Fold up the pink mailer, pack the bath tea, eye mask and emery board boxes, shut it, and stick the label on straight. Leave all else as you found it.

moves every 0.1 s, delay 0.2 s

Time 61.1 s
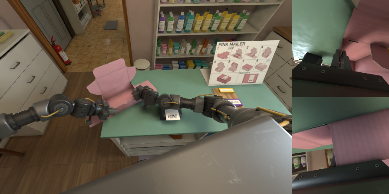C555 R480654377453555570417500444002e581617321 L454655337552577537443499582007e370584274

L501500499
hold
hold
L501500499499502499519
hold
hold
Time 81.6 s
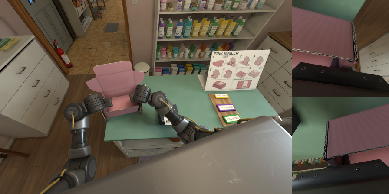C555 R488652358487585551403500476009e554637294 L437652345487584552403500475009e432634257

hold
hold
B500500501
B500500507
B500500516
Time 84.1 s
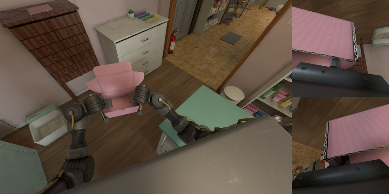C555 R487652358487585551403500476009e554637294 L436652345487585552403500475009e433635257

B500500550
L501500500 B500500543
R502500501 B500500535
B500500527
L502500500 B500500518
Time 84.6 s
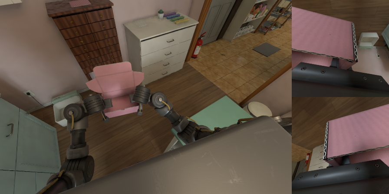C555 R487652358487585551403500476009e555637294 L437652345487585552403500475009e433635258

B500500509
R502500500 L502500500499501500500 B497500502
B490500500
B481500500
L501498497 B472500500
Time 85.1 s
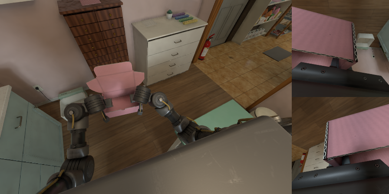C555 R488653357487585551403500476009e554637293 L437653345487585551403500476009e433635256

B463500500
B454500500
B447500500
L501499498 B441500500
B437500500
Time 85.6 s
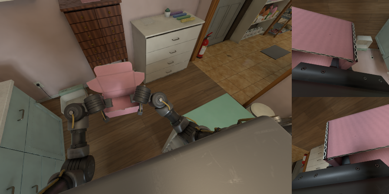C555 R488653357487585551403500476009e554637293 L437652345487585551403500476009e433635257

B433500501
B432500501
B430500501
B431500500
B433500500
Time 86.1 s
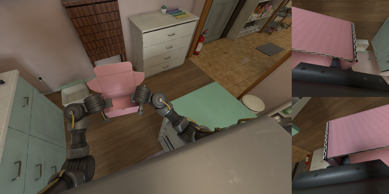C555 R488652358487585551403500476009e554637294 L437652345487585552403500476009e433635257

R500499501 B438500500
B443500501
B447500501
B455500501
B463500500
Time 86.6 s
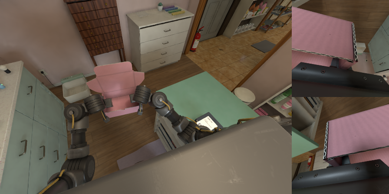C555 R488652358487585551403500476009e554637294 L437652346487585552403500476009e433635258

B472500500
B481500500
B491500500
B498500497
B500500491
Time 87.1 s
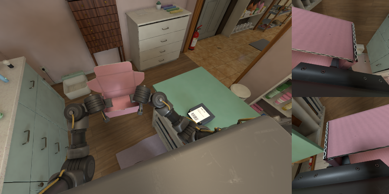C554 R488652358487585551403500476009e553637295 L437652346487585552403500476009e433635258

B500500483
B500500476
R502499499501501500500 L502499499 B500500468
R502499500 B500500461
B501500454
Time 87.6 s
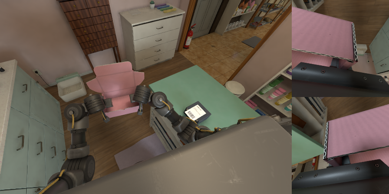C555 R488652358487585551403500476009e553637295 L437652346487585552403500476009e432635257

L501501501 B501500447
R501500501 B500500441
B500500437
B500500432
R501499500 B500500427
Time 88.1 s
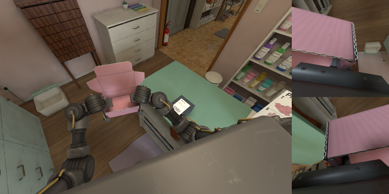C555 R488652358487585551403500476009e552637295 L437652346487585552403500476009e431635256

B500500423
L501500500 B500500421
B500500418
B500500417
B500500416
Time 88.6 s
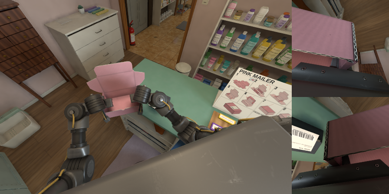C555 R488652358487585551403500476009e554637293 L437652346487585552403500476009e433634258

B500500415
B500500417
B500500417
B500500420
B500500423
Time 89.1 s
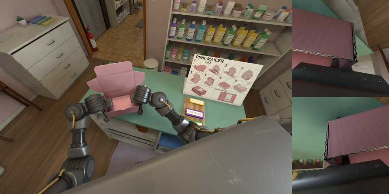C555 R488652358487585551403500476009e554637294 L437652346487585552403500476009e433634258

B500500426
B500500431
L500500499 B500500435
B500500441
B500500446
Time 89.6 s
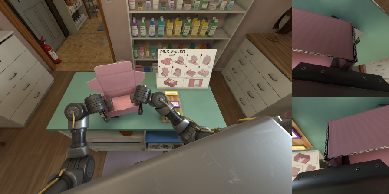C555 R488652358487585551403500476009e554637294 L437652346487585552403500476009e432634258

L500500499 B500500453
R499500500 L499500499 B500500459
B500500466
B500500474
B500500482
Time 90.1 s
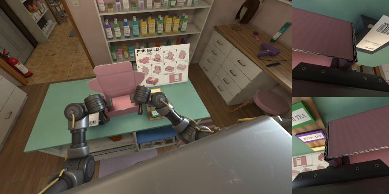C555 R488652358487585551403500476009e554637294 L437652346487585552403500476009e433635258

R499499500 L499500499 B500500490
hold
hold
R496519500500500500500 L498519500500500500500e456498495
R493539500500499500500 L496539500e417489494
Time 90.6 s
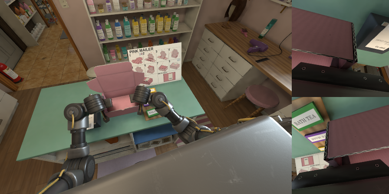C555 R488653358487585551403500476009e554637294 L437652346487585552403500476009e433635258

R491547499 L494548498500500499500e413480497
R492542499 L494544498500500499500e438477502
R496536499 L497538497
R500528499 L500529498
R502519499 L501519498
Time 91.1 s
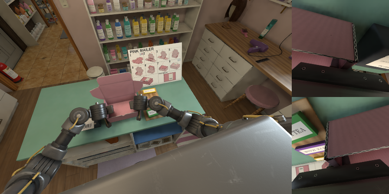C555 R485673357487585551403500475009e565632305 L434673345486585551403500474009e399626257

R502512500500500500517 L501512499500501500517
L500506500
hold
R500500500
hold
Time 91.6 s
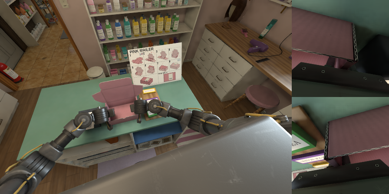C555 R485679358487585551403500475026e566630307 L434679345487585552403500475026e396624258

hold
R500498500500500501504 L500498500500500499504
R499488498497500507500 L501489498501500493500e498501496
R499476496494499513500e497519466 L501477497501500487500e499505490
R501469494493499515500e483524451 L499470495501501484500e502507488
